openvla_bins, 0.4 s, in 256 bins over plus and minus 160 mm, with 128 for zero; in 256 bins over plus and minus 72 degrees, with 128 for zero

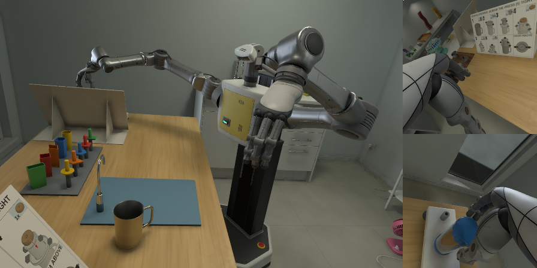R -667 -259 1535, -10 91 40, -91 -25 34, 67, tips 12 9 134, 25 92 136, 7 92 136, -11 44 71. L 128 31 571, -10 92 39, 48 -29 82, 104, tips 9 10 133, 25 -112 135, 6 -113 135, -11 -113 131. Base. Camera 601, 10 -92 -39

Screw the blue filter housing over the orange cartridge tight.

128 129 128 136 58 98 164 128 128 128 128 128 128 128 128 128 128 128 128 128 128 128 128 128 128 255 128 128 128 128 128 128 128 128 128 128 128 128 128 128 128
